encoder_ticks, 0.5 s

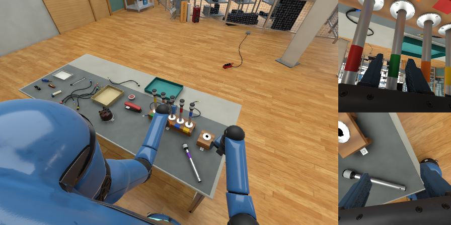R joints -25 23 85 0 -102 -140, 544 -1 159, 8 5 -100, -26 -96 -7, 94. L joints 16 18 82 2 -48 -2, 695 385 178, 76 19 -63, -24 97 0, 45. Torso joints 797. Base. Camera 97 41 899, 56 35 -75, 52 -85 0
1767,2310,3012,2053,884,457,94,2229,2247,2975,2070,1504,2021,45,797,0,0,2048

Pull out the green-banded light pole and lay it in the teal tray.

1767,2310,3012,2053,885,457,94,2228,2248,2973,2069,1505,2022,0,797,0,0,2048
